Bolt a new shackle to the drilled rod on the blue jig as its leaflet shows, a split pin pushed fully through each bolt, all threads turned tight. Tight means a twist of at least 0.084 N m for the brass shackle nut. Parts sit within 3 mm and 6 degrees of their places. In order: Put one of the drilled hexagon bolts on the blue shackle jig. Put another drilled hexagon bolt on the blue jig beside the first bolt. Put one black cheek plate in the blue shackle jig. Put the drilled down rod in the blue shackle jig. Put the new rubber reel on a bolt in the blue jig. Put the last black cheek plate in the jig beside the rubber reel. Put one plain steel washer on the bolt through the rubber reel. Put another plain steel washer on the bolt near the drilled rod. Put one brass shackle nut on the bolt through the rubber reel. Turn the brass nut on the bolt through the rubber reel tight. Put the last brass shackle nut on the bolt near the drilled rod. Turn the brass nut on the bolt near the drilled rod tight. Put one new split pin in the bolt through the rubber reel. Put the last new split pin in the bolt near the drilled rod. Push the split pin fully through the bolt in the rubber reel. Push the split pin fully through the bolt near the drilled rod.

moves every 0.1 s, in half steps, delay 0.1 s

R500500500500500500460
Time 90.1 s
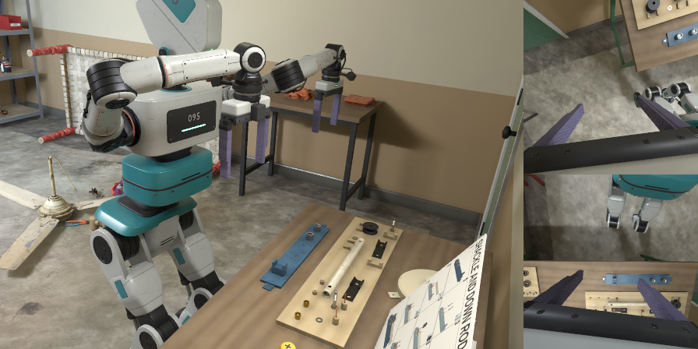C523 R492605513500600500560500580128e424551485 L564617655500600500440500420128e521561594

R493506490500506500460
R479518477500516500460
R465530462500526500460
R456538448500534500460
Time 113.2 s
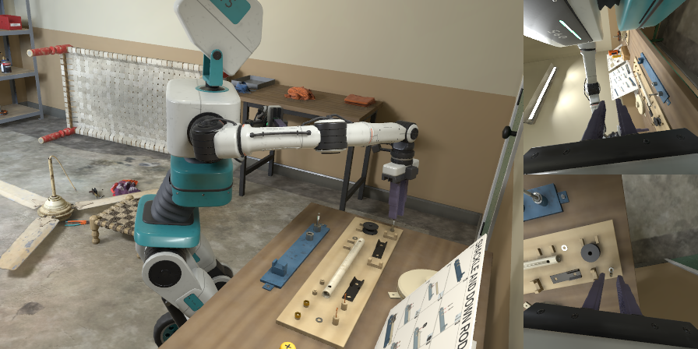C523 R613661566503600497575500566028e547588530 L525615612521500402500600500024e465672661

R499528502508500507500
R501522503501500503472
R500512500
hold
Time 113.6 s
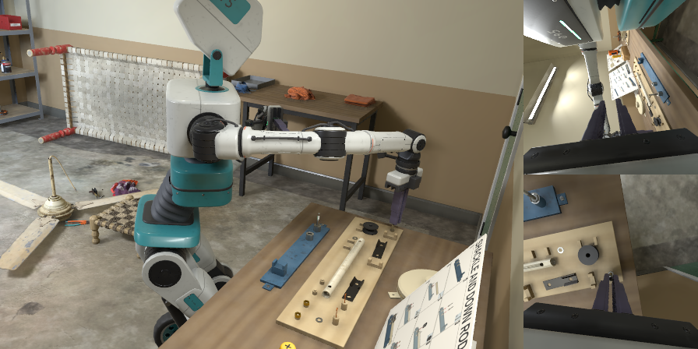C523 R613665567499600500575500566006e547591532 L525615612521500402500600500024e465672661

hold
hold
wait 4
R501478498
R497454497
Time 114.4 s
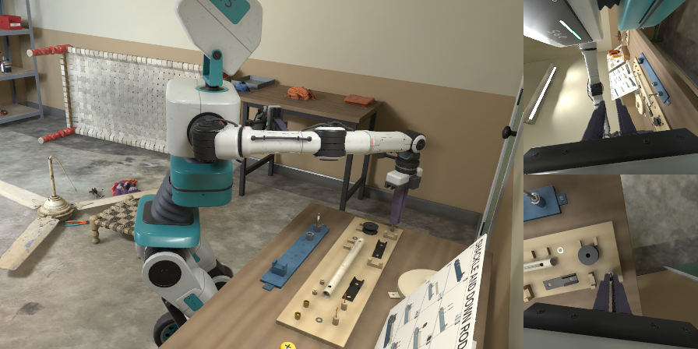C523 R613665567499600500575500566006e547590532 L525615612521500402500600500024e465672662

R477436494501498498500
R451434488500496500500
R425446478501496503500e475450411
R405464474501496503500
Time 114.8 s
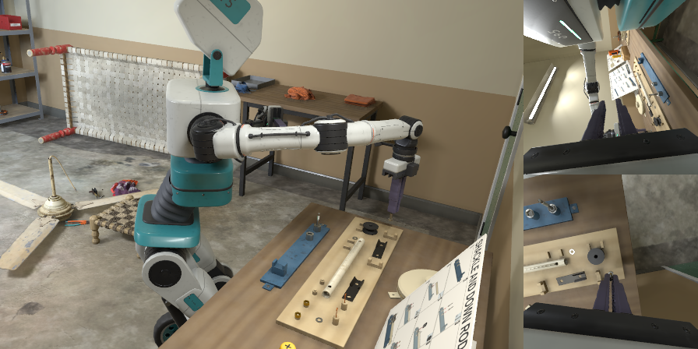C523 R606652565501600500574499567006e544580518 L525615612521500402500600500024e465672661

R390478471
R379482469501498503500
R376488468501496504500
R374494467e449488421
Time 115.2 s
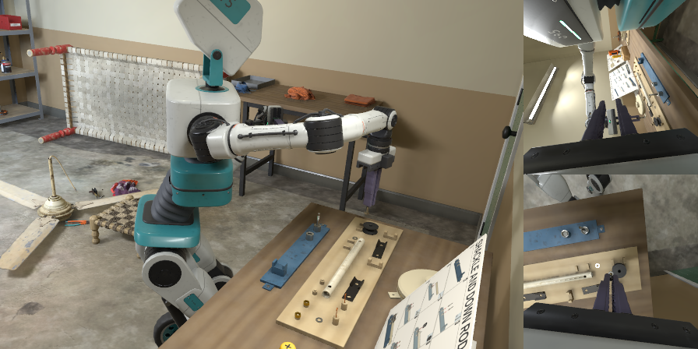C523 R582647559501600501572498569006e534576496 L525615612521500402500600500024e465672661

R376504466499496504500
R378512467
R393524472501496504500
R412534478501496504500
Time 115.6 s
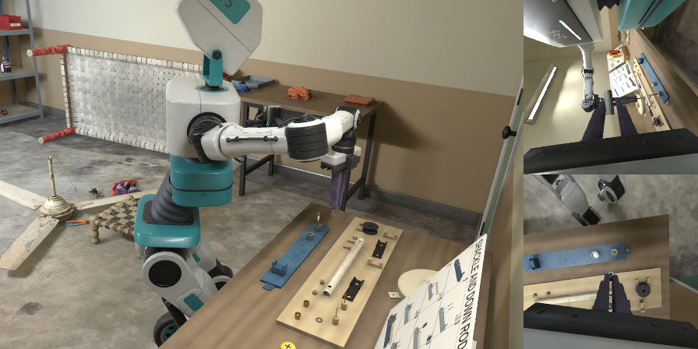C523 R555648552501600501570499571006e522577482 L525615612521500402500600500024e465672661

R443542487
R477544494499498502500
R496530499
R500512500
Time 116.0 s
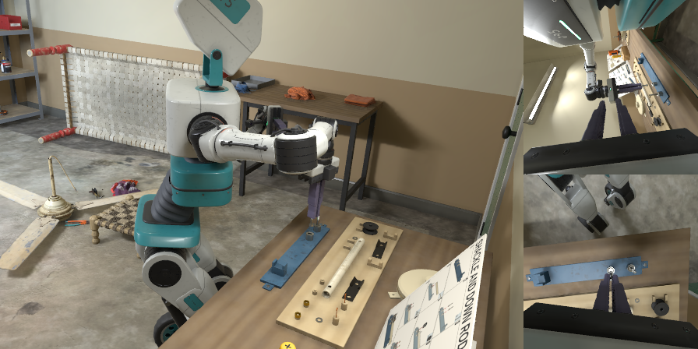C523 R545657550499600501569500573006e521581479 L525615612521500402500600500024e465672661

R500502500
hold
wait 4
R500508500
R500516500e500498500
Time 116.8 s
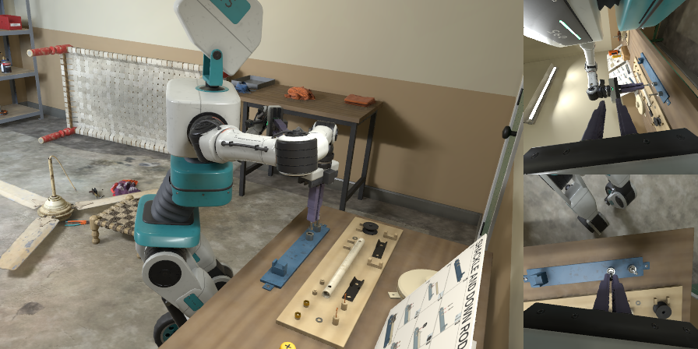C523 R545658550499600501569500573006e521582479 L525615612521500402500600500024e465672661

R500518500
R502516501
R500516500
R500514500
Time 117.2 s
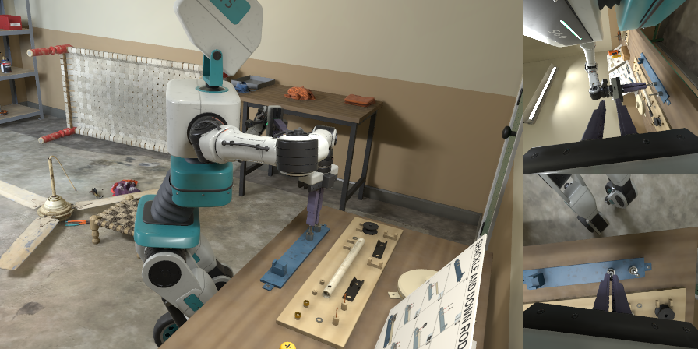C523 R545662550499600501569500573006e521582479 L525615612521500402500600500024e465672662

hold
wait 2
R500500500500500500520
hold
hold
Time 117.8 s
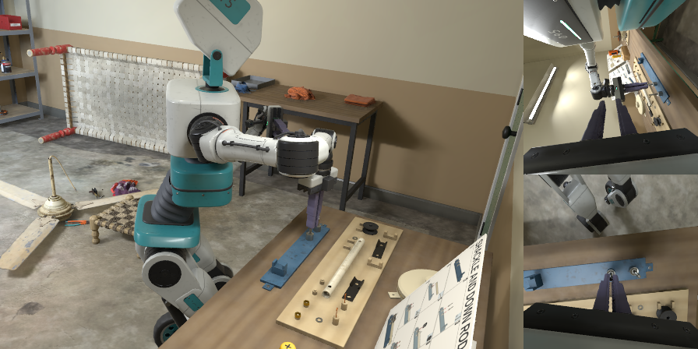C523 R545663550499600501569500573006e521582479 L525615612521500402500600500024e465672662

hold
hold
hold
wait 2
R505480498501496498540
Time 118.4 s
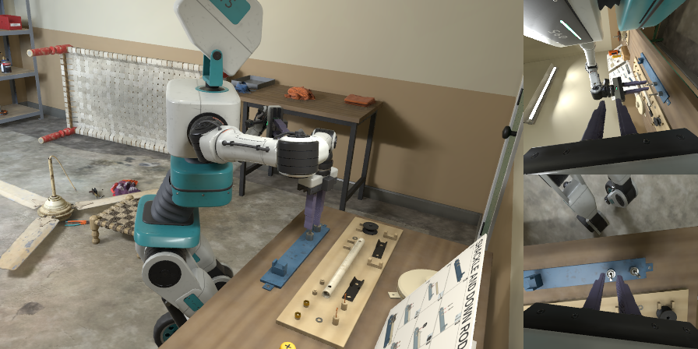C523 R545663550499600501569500573026e521582479 L525615612521500402500600500024e465672662

R516460495501492498540
R548464489500488500540
R582480482500484500540
R606492475500484500540e522498522
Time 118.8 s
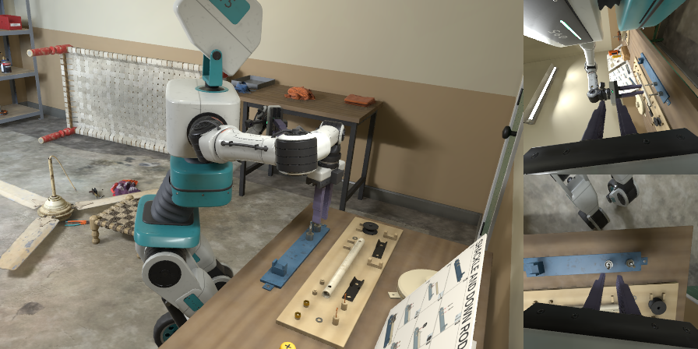C523 R556656547500600501562499579026e521581480 L525615612521500402500600500024e465672662

R618500471498484499540e528496529
R622504470498484499540e534500537
R620508471499486497540e538508543
R606512473499486497539e534510541
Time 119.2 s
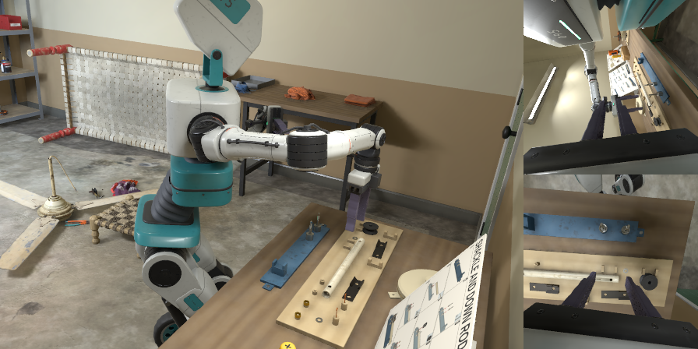C523 R582656540499600501552500585091e529581488 L525615612521500402500600500024e465672661

R590514478499486497500e531510540
R567518483499486497500e523512531
R544520490499488496500e516510520
R523514495
